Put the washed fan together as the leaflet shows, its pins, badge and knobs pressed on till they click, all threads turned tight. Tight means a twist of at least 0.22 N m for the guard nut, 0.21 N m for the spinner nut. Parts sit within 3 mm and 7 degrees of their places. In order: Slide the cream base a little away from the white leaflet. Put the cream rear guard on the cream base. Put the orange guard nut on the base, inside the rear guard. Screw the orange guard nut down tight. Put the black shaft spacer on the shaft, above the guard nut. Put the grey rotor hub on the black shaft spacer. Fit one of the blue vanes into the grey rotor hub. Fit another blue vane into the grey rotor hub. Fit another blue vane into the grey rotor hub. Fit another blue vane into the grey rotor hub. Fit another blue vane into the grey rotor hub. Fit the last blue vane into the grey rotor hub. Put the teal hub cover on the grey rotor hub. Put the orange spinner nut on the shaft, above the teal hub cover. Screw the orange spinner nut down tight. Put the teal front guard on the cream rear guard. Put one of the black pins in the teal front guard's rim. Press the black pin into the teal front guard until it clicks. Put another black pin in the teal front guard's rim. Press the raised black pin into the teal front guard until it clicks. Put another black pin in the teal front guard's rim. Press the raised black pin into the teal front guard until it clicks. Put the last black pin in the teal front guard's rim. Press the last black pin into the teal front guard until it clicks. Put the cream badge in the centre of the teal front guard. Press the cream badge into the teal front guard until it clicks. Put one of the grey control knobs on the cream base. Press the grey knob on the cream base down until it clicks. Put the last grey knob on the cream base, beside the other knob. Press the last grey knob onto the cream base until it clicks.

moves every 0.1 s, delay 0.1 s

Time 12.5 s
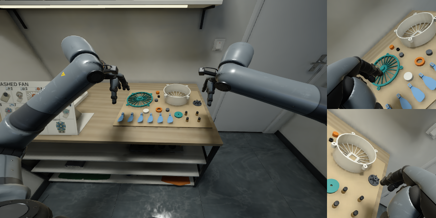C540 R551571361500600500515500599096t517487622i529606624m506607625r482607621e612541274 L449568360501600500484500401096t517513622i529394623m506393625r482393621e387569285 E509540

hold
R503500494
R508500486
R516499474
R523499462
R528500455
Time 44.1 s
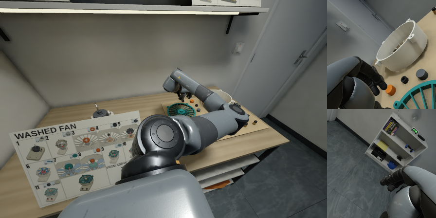C540 R609571188499600500597501525096t517487622i529606623m506607625r482607621e531532108 L545611416520595525414530458033t517478624i526428625m506428625r485428621e555568323 E576540

L555499514492525493500e480494530
L555498514494519495500e483495523
L551498513496513497500e486494518
L540500509497507498500
L527502506
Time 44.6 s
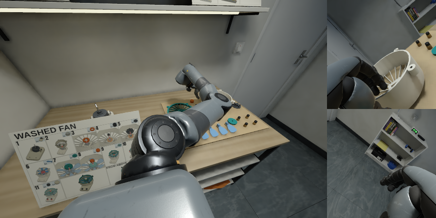C540 R609571188499600500597501525096t517487622i529606623m506607625r482607621e531532108 L573610422533594507407534483033t517478624i526428625m506428625r485428621e547564334 E576540

L512502503
hold
hold
hold
hold
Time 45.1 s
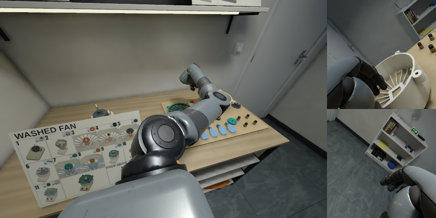C540 R609571188499600500597501525096t517487622i529606623m506607625r482607621e531532108 L577610423533594507408534483033t517478624i526428625m506428625r485428621e547564334 E576540

L500507499
L500514499
L501519499
L500521499500501499500
L500518500
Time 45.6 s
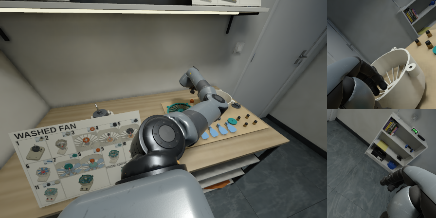C540 R609571188499600500597501525096t517487622i529606623m506607625r482607621e531532108 L577618423534594506408534483033t517478624i526428625m506428625r485428621e546568334 E576540

L499513500500500500500
L500506500
hold
hold
L499500500t500497500i500504500m500503500r500503500
Lt500495500i499506500m500505500r500506500
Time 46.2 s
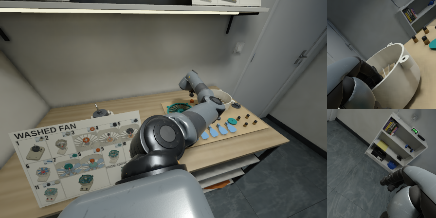C540 R609571188499600500597501525096t517487622i529606623m506607625r482607621e531532108 L577621423534594506408534483033t517478624i526429625m506428625r485428621e545570335 E576540

Lt500494500m500505500
Lt500495500i499506500m500505500r501506500
Lt500495500i499506500m500505500r501506500
Lt500495500i499506500m500505500r501506500
Lt500495500i499506500m500505500r501506500
